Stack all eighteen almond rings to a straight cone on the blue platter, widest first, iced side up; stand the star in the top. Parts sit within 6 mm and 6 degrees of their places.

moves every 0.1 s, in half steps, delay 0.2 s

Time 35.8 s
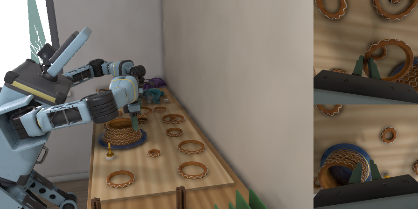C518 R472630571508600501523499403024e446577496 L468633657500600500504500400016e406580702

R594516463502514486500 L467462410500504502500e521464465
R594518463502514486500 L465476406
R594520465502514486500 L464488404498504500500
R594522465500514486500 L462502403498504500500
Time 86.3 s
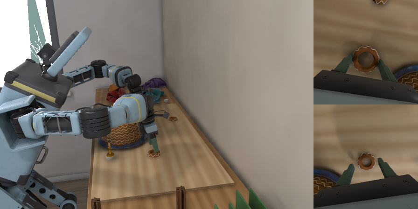C518 R489645552517598505526500404070e442584481 L472645648517598501506500400073e407584702

L481410453500504502500e508450475
L479414448
L478416442500502500500
L477420438500502500500
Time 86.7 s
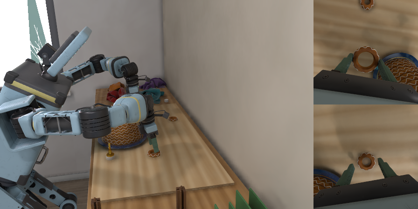C518 R489645551517598505526500404070e442584481 L467624638517599501503500400073e409573697

L473426433500504500500
L470432427500504500500
L467444420e514456447
L466456414500502500500e514460443
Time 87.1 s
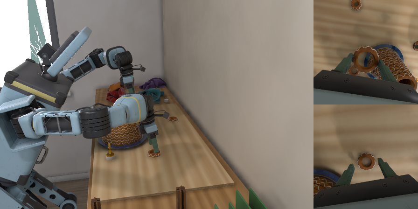C518 R489645552517598505526500404070e442584481 L461608623517599500501500400073e412564688

L463474410500504500500e517468440
L463488410e519478440
L467504420498502500500e518486446
L473512435498502502500e515492456
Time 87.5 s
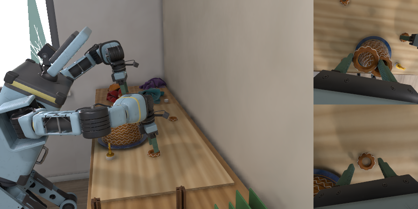C518 R489645551517598505526500404070e442584481 L455601607517598501499501400073e414558678

L482514455
L490512472500502500500
L496506487
hold
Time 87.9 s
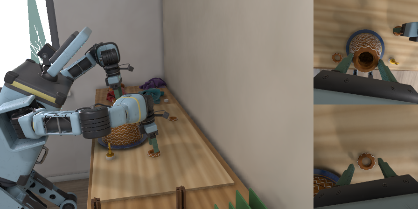C518 R489645551517598505526500404070e442584481 L449604594517599500498500400073e418556667

hold
L500500500
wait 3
L500506500
L498512500
L498514500
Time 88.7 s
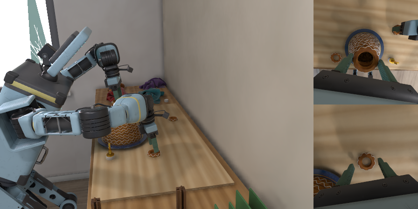C518 R489645551517598505526500404070e442584481 L449604593517599500498500400073e418556667

L500512502
hold
L500504500500500500515
hold
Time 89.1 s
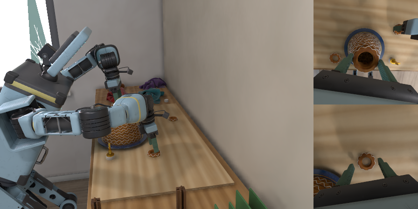C518 R489645551517598505526500404070e442584481 L449607593517599500498500400073e418557668

hold
hold
L500498500
L500486500
L497474506
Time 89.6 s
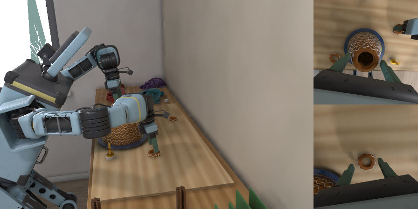C518 R489645551517598505526500404070e442584481 L449607593517599500498500400088e418557668

L486468528499500504500
L474466555501502508496
L462476577500502512500
L454492590500502514496
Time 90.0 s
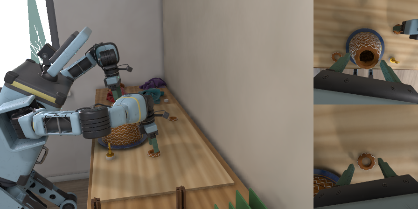C518 R489645551517598505526500404070e442584481 L447602597515599500497500400087e415555673

L452520592502502514500e461522583
L455544586502502514500e464532578
L458564577502502514500e469542570
L464578567502502514500e475550563
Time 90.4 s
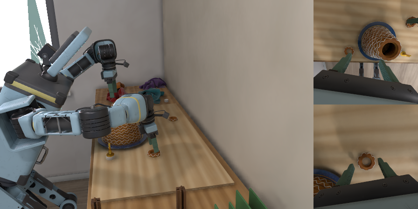C518 R489645552517598505526500404070e442584481 L437602616506600500496500400080e408560690

L469588556502502516500e483554548
L475594547500502516500e486556540
L478598539500502514500e489554533
L481598534502502512500
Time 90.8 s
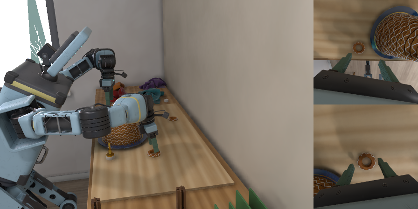C518 R489645552517598505526500404070e442584481 L430620630495600501494500400080e403571702

L485588522503502510500
L490572515501502510500
L495550507
L497532504499500504500
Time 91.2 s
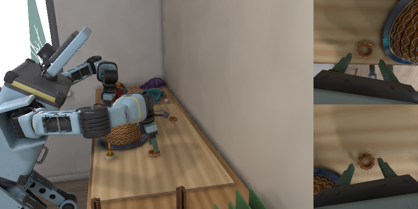C518 R489645552517598505526500404070e442584481 L426640636486599501492500400080e403582706

L498516500
L500506500
hold
hold
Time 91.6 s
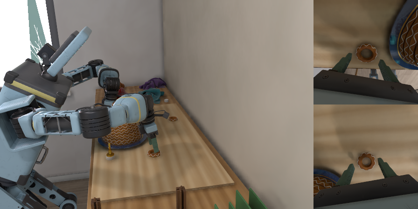C518 R489645551517598505526500404070e442584481 L426646637483598501492500400080e403585706

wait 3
L502514500
L502528498
L500530498
L500524500500500500496
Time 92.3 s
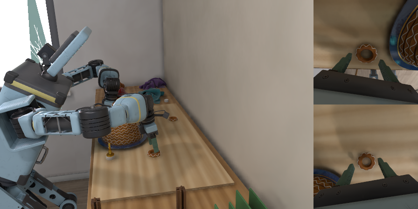C518 R489645551517598505526500404070e442584481 L426648637483599501492500400080e403586706

L500514500
L500508500
hold
hold
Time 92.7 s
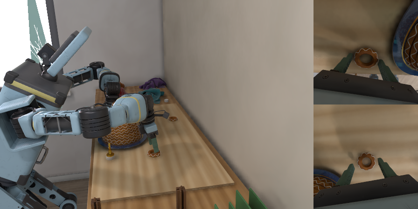C518 R489645552517598505526500404070e442584481 L426652637483598501492500400076e404588706

L500500500500500500496
hold
L500500500500500500496
hold
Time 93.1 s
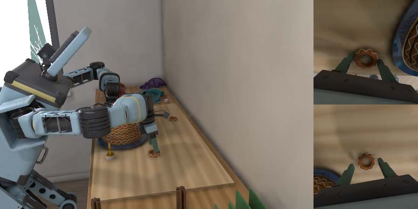C518 R489645551517598505526500404070e442584481 L426652637483598501492500400072e404588706

L500500500500500500496
hold
L500498500500500500496
L500486500500500500505e500486500
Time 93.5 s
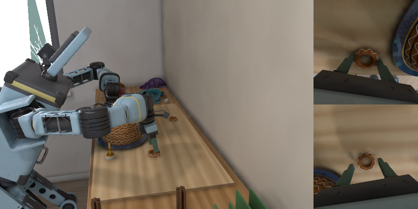C518 R489645551517598505526500404070e442584481 L426652637483598501492500400067e404588706

L500470498e496476499
L503448494
L506428489
L513408478500498500500
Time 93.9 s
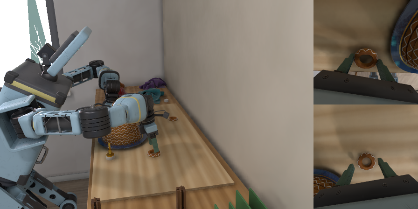C518 R489645551517598505526500404070e442584481 L426646636483599501492500400066e404584705

L517400468
L520400462502498500500e520444460
L523402457502496500500e521442455
L527404451e524446447
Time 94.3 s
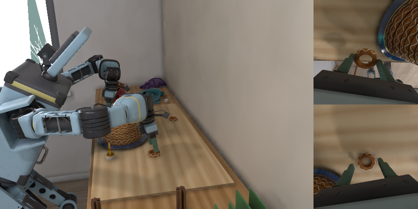C518 R489645552517598505526500404070e442584481 L429628631483599501493500400066e405577702

L531410444e527454441
L534418436500498500500e528456431
L537428427e530458421
L542446417498498500500
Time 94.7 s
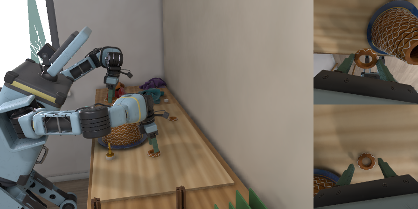C518 R489645552517598505526500404070e442584481 L436606618483598501495501400066e412563686

L547468412500498500500
L542494421
L534512434500498498500
L525518455
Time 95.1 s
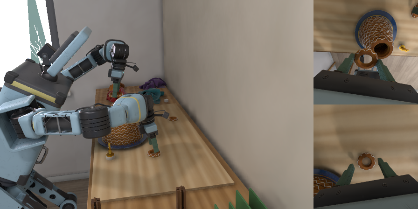C518 R489645551517598505526500404070e442584481 L444598602482598501497501400066e418558671

L516514474
L508508489
hold
hold
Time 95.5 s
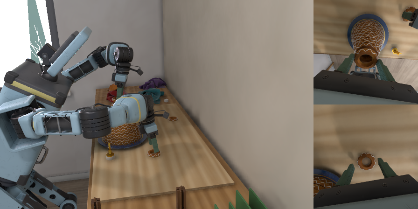C518 R489645551517598505526500404070e442584481 L449601593483598501497501400066e422560660

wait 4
R500516500 L498506498
R498530498500502502500 L498512498
R498532498 L500514500
R500524500500500500496 L500512500
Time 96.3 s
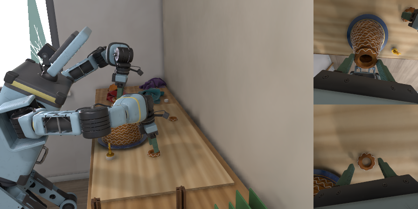C518 R489646552517598505526500404070e442585481 L449601593483599501497500400066e422560660

R500516500 L500508500
R500508500
hold
hold
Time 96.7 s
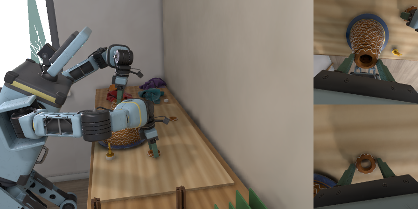C518 R489651551517598505526500403066e442587481 L449604593483599501497501400066e423561660

R500500500500500500496 L500500500500500500513
hold
R500500500500500500496
hold
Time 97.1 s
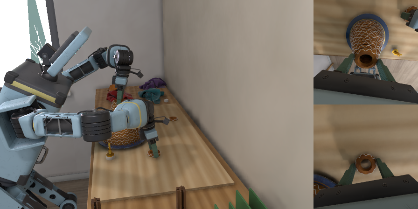C518 R489652551517598505526500403062e442588481 L449604593483599501497500400079e423561660

R500500500500500500496
hold
R500498500500500500496 L500498500
R500488500500500500505 L500488500
R498474502 L504474503
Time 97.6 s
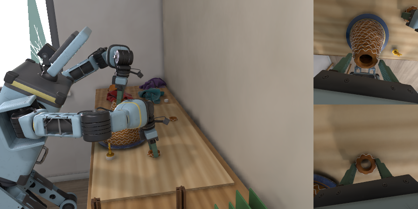C518 R489652551517598505526500403057e442588481 L449604593483599501497500400079e423561660

R491452509 L523466522499498496500
R485434518 L548468542499498490496
R475420531498498500500 L572484561500498486500
R468412538 L583502571500498484496
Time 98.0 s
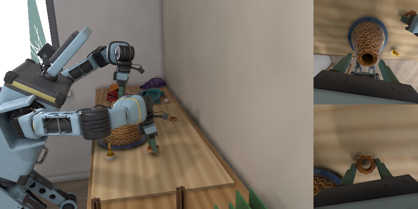C518 R487642553517598505526500403056e442584482 L454597597486599500498500400075e421559662

R466412539500498502500e498450524 L584520573500498484500e498512528
R464412541e496448528 L583534571500498484496e500516528
R459414545500498500500 L581546569500498484500
R457418548500498500500 L578554564501498482496
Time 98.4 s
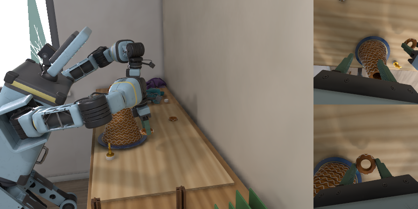C518 R479623561517599505527500404056e441573487 L472601613498600500500500400067e421562667

R454420550500498500500 L576562564501496482500
R454424552500498500500 L572566561500496484500
R449430557500498500500 L570568559500498484500
R447436561500498502500 L570570557501498482500
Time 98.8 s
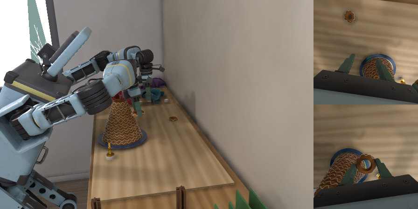C518 R469606572517598505529500404056e441564495 L488613626509600500502500400063e422569673

R440448566e490456555 L568572557501498482500
R437464568502498500500 L567572556501498482500
R442488562 L565574554501498482500
R454510550500498500500 L565574552500498484500
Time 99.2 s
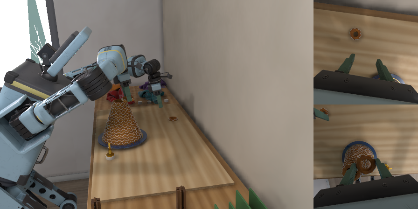C518 R456595586517599505530500405056e439555507 L503629639521598501504500400063e424579676

R471518534500498500500 L558566547500498486500
R483516520 L547552537500498486500
R491508509 L533534525499498490500
L522520515501500494500
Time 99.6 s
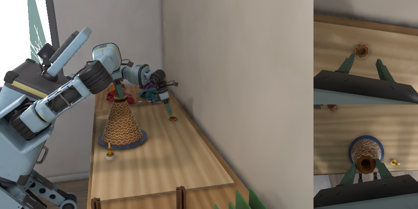C518 R449597594517598505531500405056e439554514 L515642649531595502505500400063e426588676

R500500500 L511508508501500496500
hold
L500502500
hold
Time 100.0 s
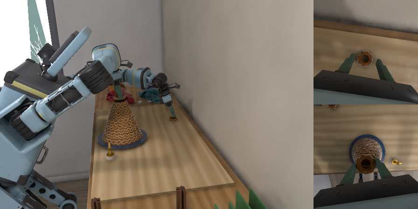C518 R448598594516598505531500405056e439554514 L518645652534594502505500400063e426590675

hold
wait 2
R500506500 L500514498
R498512500 L500528498
R498514500 L500532500
